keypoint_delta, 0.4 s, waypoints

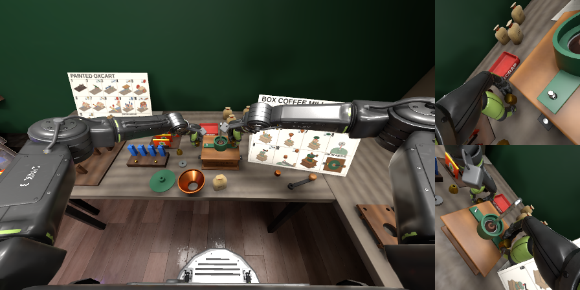R 73 445 439, 1 100 0, -36 1 93, 16, tips 17 31 124, 23 62 124, 6 63 125, -10 40 60, -21 40 54. L -107 534 523, 0 100 0, -34 0 -94, 29, tips 15 -25 124, 24 -69 125, 7 -69 125, -10 -40 66, -21 -39 60. Base. Head 0 47. Camera 558, 0 73 69, 100 0 0

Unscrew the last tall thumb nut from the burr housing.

R502499500499500520498500486t499514496i499495498m500494497r500501497l500501498 L500500500501500504498500496t500500500i500500500m500501500r500500500l500500500 B500500500
